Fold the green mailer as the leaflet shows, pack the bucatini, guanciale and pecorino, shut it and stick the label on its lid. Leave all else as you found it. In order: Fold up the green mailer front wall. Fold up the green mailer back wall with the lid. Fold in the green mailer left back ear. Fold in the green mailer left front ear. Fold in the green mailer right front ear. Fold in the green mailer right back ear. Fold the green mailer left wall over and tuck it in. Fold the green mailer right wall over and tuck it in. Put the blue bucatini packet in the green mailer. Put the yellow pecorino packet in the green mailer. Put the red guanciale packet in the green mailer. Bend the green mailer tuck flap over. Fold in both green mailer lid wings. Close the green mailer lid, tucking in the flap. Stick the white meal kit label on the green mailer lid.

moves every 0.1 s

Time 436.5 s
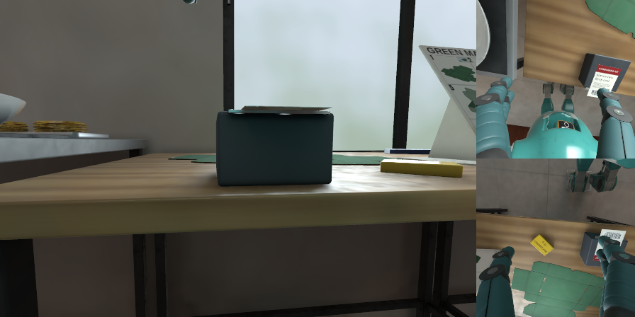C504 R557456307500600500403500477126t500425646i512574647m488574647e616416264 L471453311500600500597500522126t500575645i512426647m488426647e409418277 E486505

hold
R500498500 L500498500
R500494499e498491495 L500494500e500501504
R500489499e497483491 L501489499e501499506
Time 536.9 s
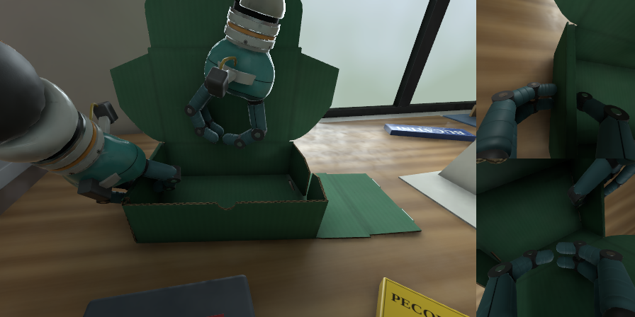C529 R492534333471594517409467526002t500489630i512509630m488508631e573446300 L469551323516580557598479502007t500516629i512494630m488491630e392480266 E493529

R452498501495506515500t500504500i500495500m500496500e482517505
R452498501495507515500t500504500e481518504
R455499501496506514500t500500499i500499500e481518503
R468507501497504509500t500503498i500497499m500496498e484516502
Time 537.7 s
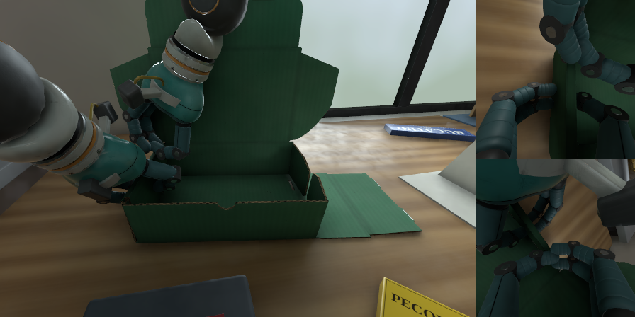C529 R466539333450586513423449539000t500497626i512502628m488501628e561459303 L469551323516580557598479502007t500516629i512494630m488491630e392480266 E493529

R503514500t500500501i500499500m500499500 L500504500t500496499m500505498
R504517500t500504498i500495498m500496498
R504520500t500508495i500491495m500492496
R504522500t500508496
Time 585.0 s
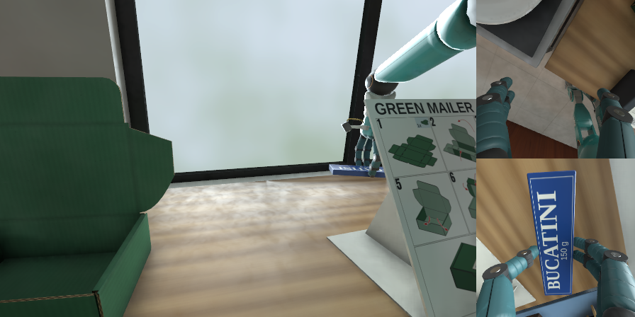C515 R603545397501600499521501598049t500466645i512533647m488533647e594464326 L402527236501600500578499563126t500575645i512426647m488426647e389451163 E461516

E610513
E628515
E632515
E620514
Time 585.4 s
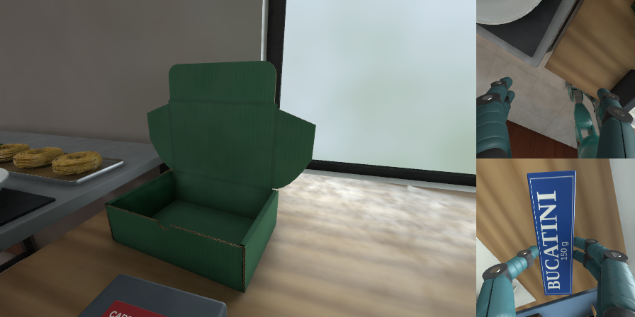C519 R675544321500600498568501573049t500466645i512533647m488533647e631463266 L419525287501600500599499513126t500575645i512426647m488426647e371450231 E492520

E594511
E558507
hold
hold
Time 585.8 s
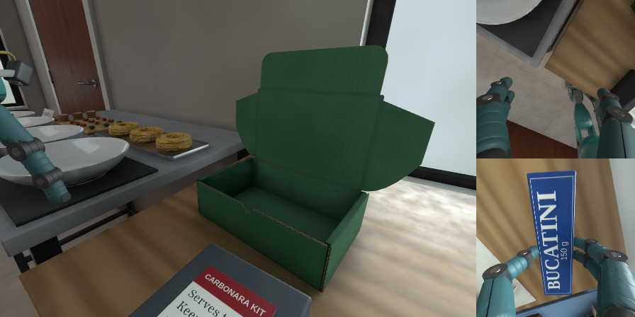C521 R693543274500600498585501553049t500466645i512533647m488533647e636463232 L437525306501600500599499488126t500575645i512426647m488426647e376449265 E506521

hold
hold
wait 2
R482496508
R463493516500499500500
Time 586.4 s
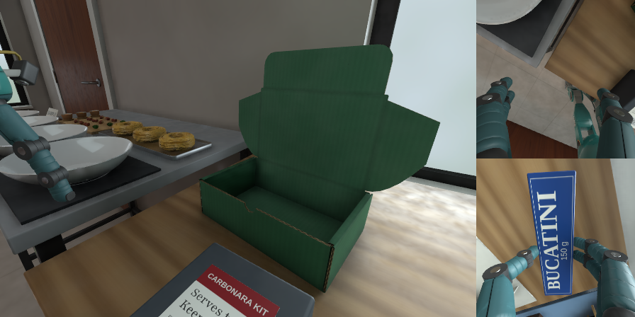C521 R690543274500600498585501552049t500467645i512533647m488533647e636460229 L437525307501600500599499487126t500575645i512426647m488426647e376449266 E507521

R453491519501498500500
R452492519500498500500
R451492520500498500500
R451493520500498501500
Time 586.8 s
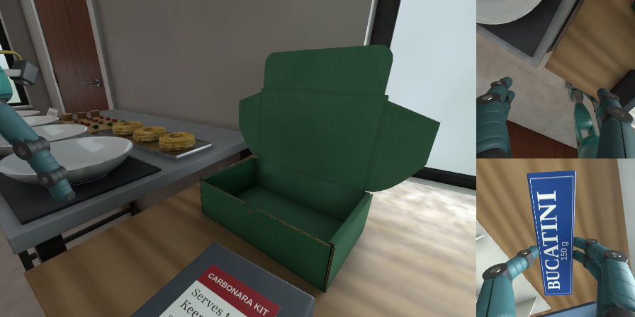C521 R669540283501600499584500555049t500467645i512533647m488533647e636451223 L437525307501600500599499487126t500575645i512426647m488426647e376449266 E507521

R451493519500498501500
R451493518500498500500e498492505
R451492517500498500500e497492506
R450493515500498501500e497493507
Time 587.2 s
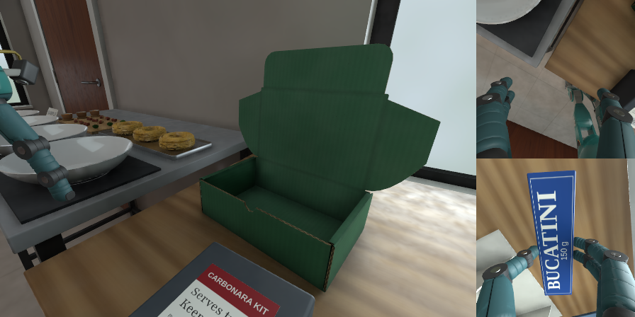C521 R648536291501600499582499558049t500467645i512533647m488533647e635447224 L437525307501600500599499487126t500575645i512426647m488426647e376449266 E507521

R450494512500498501500
R450495509500498501500
R449494506500498500500
R449495505500498500500
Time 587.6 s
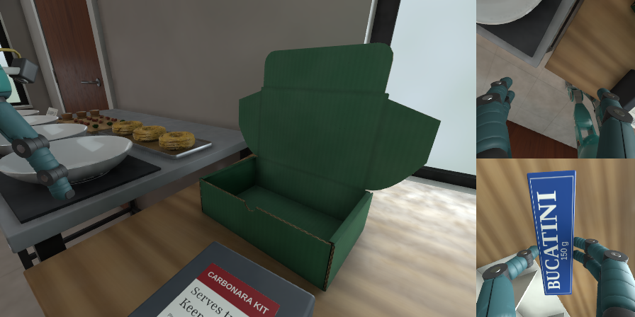C521 R626534295501600500580499560049t500467645i512533647m488533647e634445227 L437524307501600500599499487126t500575645i512426647m488426647e376449266 E507521

R449496502500498501500
R448496500500498501500e493493515
R447496498500498500500
R447496497500498500500
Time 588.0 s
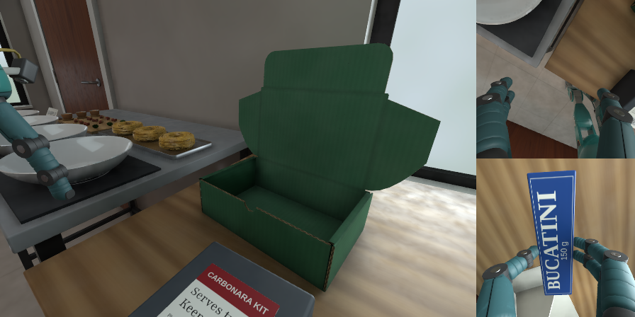C521 R603532296501600500578499562049t500467645i512533647m488533647e631442234 L437524307501600500599499487126t500575645i512426647m488426647e376449266 E507521

R448497497499497501500
R448497498
R449497500500498500500
R450498503500498500500e479496532
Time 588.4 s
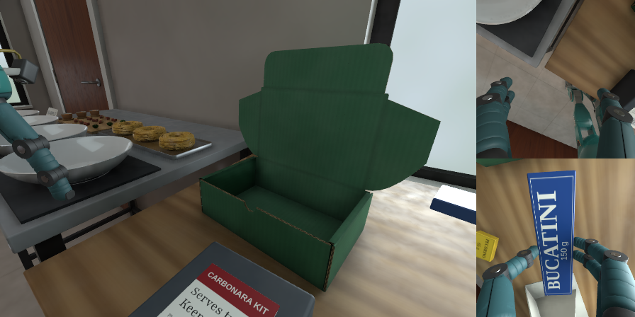C521 R580531295501600500576499565049t500467645i512533647m488533647e626442245 L437524307501600500599499487126t500575645i512426647m488426647e376449266 E507521

R452499508500498501500e475496534
R454499512500498501500
R456501517500498500500
R457500522500498500500
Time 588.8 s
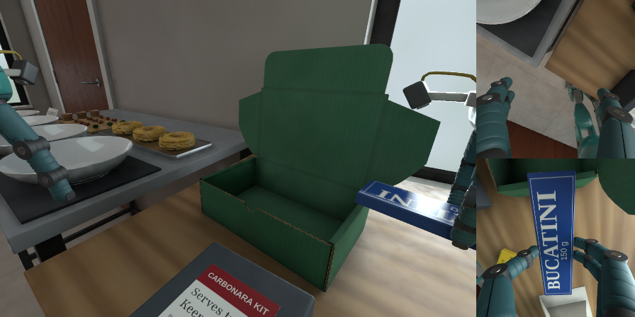C521 R559531300501600500574499567049t500467645i512533647m488533647e614441260 L437525307501600500599499487126t500575645i512426647m488426647e376449266 E507521

R459501526500498501500
R461503529500498501500e464506529
R464504534500498500500
R465503537501498500500
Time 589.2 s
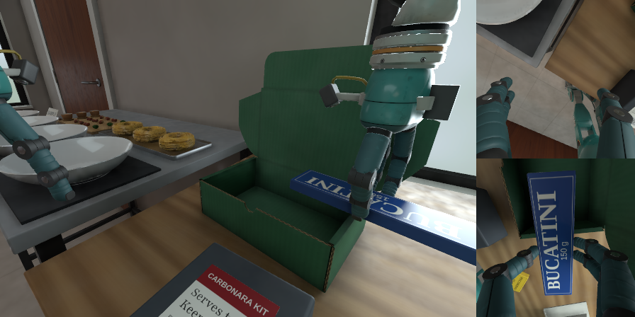C521 R542532314501600499572500570049t500467645i512533647m488533647e598445274 L437525307501600500599499487126t500575645i512426647m488426647e376449266 E507521

R465504538501498500500
R466504539501497500500
R468505536
R473508531500498500500
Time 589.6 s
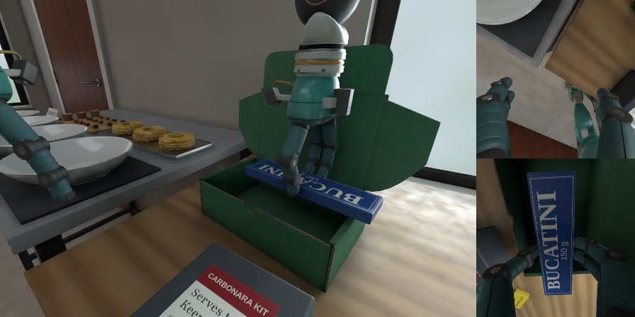C521 R527535330501600499569500572049t500467645i512533647m488533647e579452283 L437525307501600500599499487126t500575645i512426647m488426647e376449266 E507521

R482516521e471516509
R491524511e484515504
R498529504e493517502
R500529502e496517501
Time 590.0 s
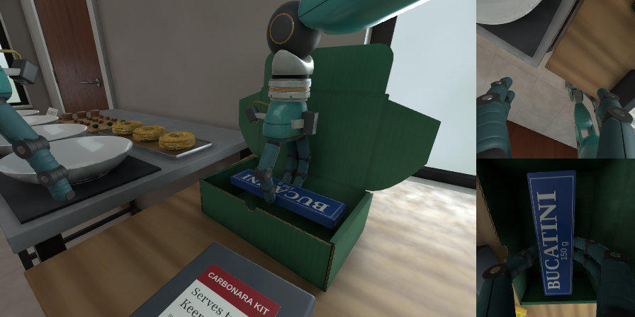C521 R521544336501600499568500573049t500467645i512533647m488533647e570460286 L437525307501600500599499487126t500575645i512426647m488426647e376449266 E507521

R501530500e497518501
R500529500e497518500
R500518500e498511500
R500506500e499503499
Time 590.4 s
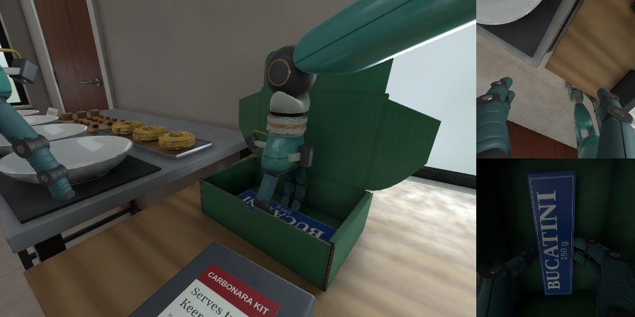C521 R521556336501600499568500573049t500467645i512533647m488533647e568467286 L437524307501600500599499487126t500575645i512426647m488426647e376449266 E507521

hold
hold
hold
hold
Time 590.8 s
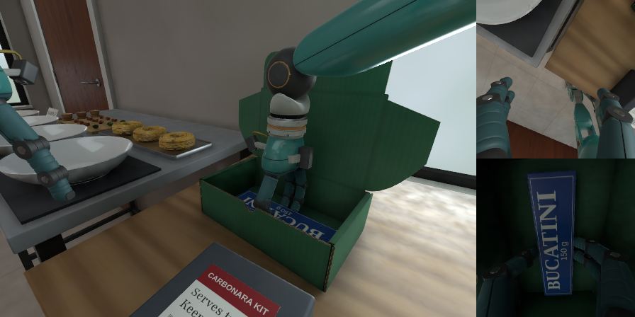C521 R521556336501600500568500573051t500465645i512534647m488534647e568467286 L437525307501600500599499487126t500575645i512426647m488426647e376449266 E507521

R500501500t500508499i500493499m500493499
Rt500501500i500499500m500499500
Rt500499500i500501500m500501500
Rt500498500i500503500m500503500
Rt500497500i500504500m500504500
Rt500494500i500506500m500506500
Rt500493500i500506500m500506500
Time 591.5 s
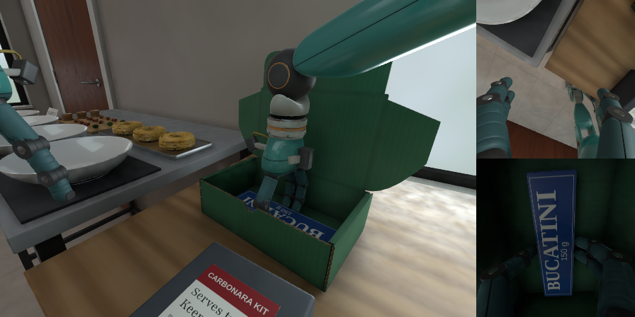C521 R521556336501600499568500573060t500461645i512538647m488538647e568468286 L437525307501600500599499487126t500575645i512426647m488426647e376449266 E507521

Rt500495500i500504500m500504500
hold
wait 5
R500497500
R500491500
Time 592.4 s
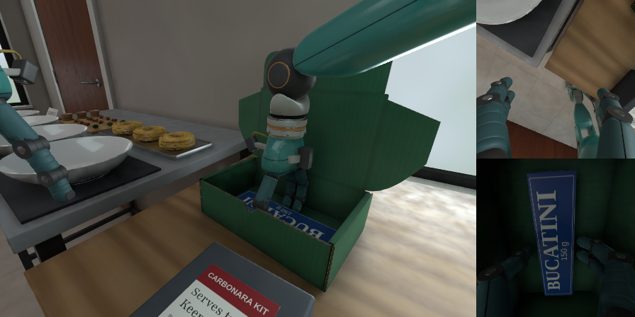C521 R521556336501600499568500573066t500458645i512541647m488541647e568467286 L437525307501600500599499487126t500575645i512426647m488426647e376449266 E507521

R500482500
R500471500
R500463500
R500460500e506475497
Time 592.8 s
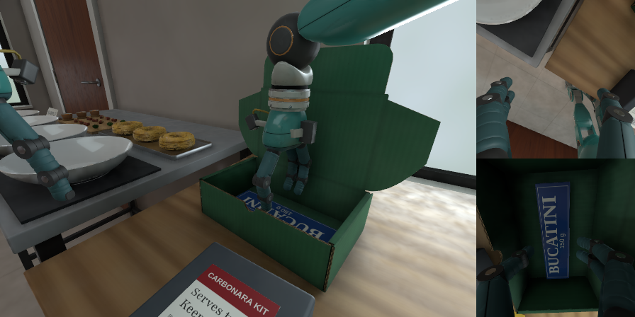C521 R521544336501600500568499573066t500458645i512541647m488541647e571460286 L437525307501600500599499487126t500575645i512426647m488426647e376449266 E507521

R500467500e504478497
R500483500
R500496500
hold
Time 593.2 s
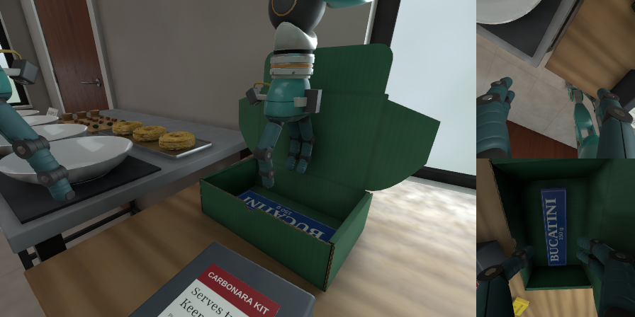C521 R521535336501600500568500573066t500458645i512541647m488541647e571454285 L437525307501600500599499487126t500575645i512426647m488426647e376449266 E507521

R500500500
R503495494500498500500t500493500i500507500m500507500
R511483481500494500500t500492500i500509500m500509500
R517473470500490501500
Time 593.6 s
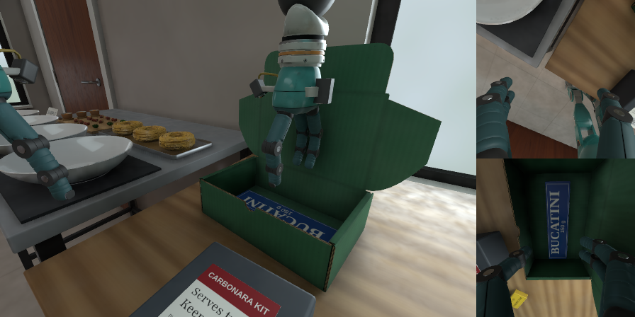C521 R524530331501600500564499577078t500452645i512547647m488547647e576451284 L437524307501600500599499487126t500575645i512426647m488426647e376449266 E507521

R520471467500489501500
R522472467500488500500
R525472469500487499500t500499500e533476479
R529472470499486500500e533478476
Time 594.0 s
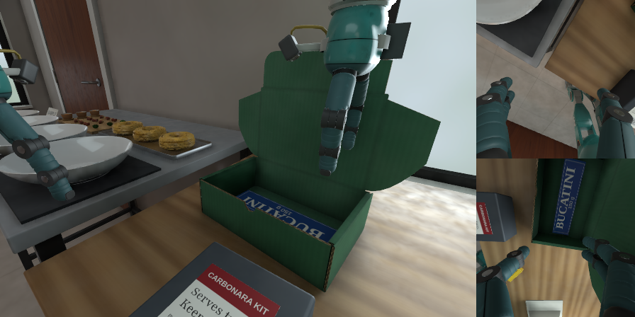C521 R535517316501600501548499588082t500450645i512549647m488549647e592440276 L437525307501600500599499487126t500575645i512426647m488426647e376449266 E507521

R533473471499485500500
R535474473499485500500
R536475474499485500500
R536474474499484499500
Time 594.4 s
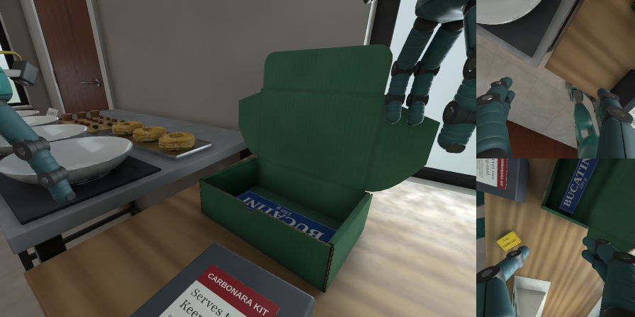C521 R550506304500600500526500596083t500450645i512549647m488549647e608434262 L437525307501600500599499487126t500575645i512426647m488426647e376449266 E507521

R536475474499484499500
R535475474499484500500
R536475474499485500500e526493460
R536474474500485500500
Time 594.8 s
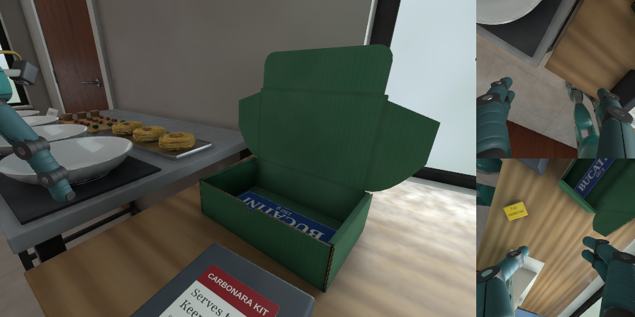C521 R566494293500600500503500600083t500450645i512549647m488549647e621432245 L437525307501600500599499487126t500575645i512426647m488426647e376449266 E507521

R535475474500484499500
R535475475499484499500
R536475475499484500500
R530479478499487500500
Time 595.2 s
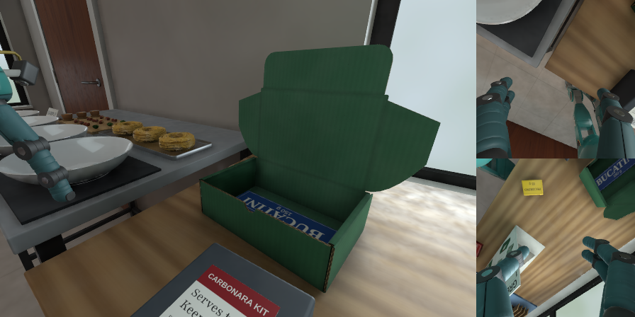C521 R582483281500600500479500598083t500449645i512549647m488549647e630432227 L437525307501600500599499487126t500575645i512426647m488426647e376449266 E507521

R516489488
R504497498500498499500
hold
R499500501
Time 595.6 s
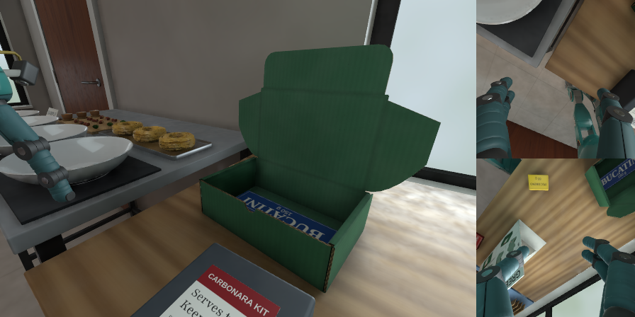C521 R584482280501600500475500597083t500449645i512549647m488549647e631433222 L437525307501600500599499487126t500575645i512426647m488426647e376449266 E507521

hold
hold
B499499495
B496498485
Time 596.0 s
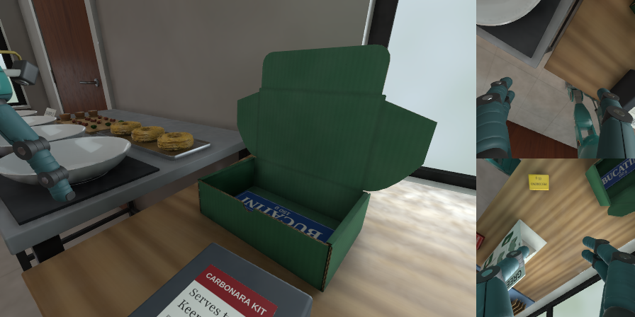C521 R584482280501600500475501597083t500449645i512549647m488549647e631433223 L437525307501600500599499487126t500575645i512426647m488426647e376449265 E507521

B493496473
B490493462
B487492452
B485491443
